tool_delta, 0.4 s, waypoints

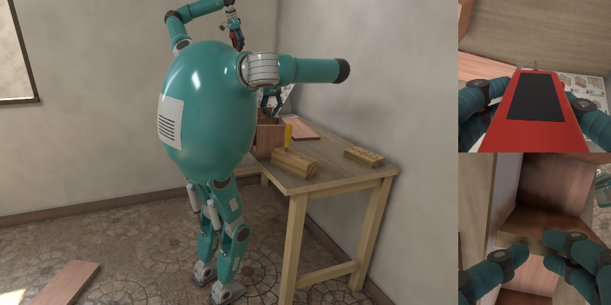R 205 381 1315, 3 100 1, -95 3 -31, 11, tips 0 -13 144, 12 15 146, -12 15 146. L 47 96 1671, 22 95 22, -46 -10 88, 35, tips 0 26 144, 12 -26 146, -12 -26 146. Base. Camera 1325, 0 41 91, 100 -1 0

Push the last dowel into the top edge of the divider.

R500504518497501499511t500489506i500500500m500500500 L499501498500500500485t500456477i500539479m500538481 B500500500
